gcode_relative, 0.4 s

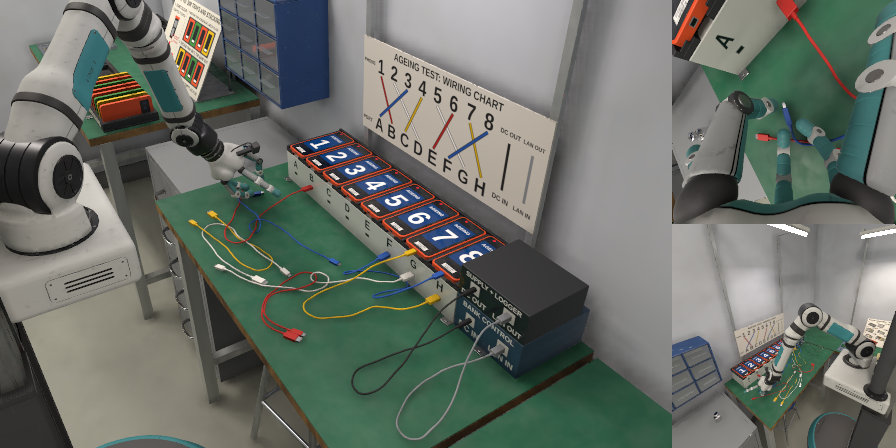R 559 356 50, 60 3 -80, -80 8 -60, 33, tips 0 -24 147, 113 -37 129, 14 20 147, -15 19 147, -113 -37 129. Base. Camera 38 -933 861, 42 71 -57, 85 -52 -1

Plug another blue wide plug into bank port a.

G91 G1 X-1.5 Y1.2 Z-0.9 A-3.4 B-2.4 C4.8 S32.2
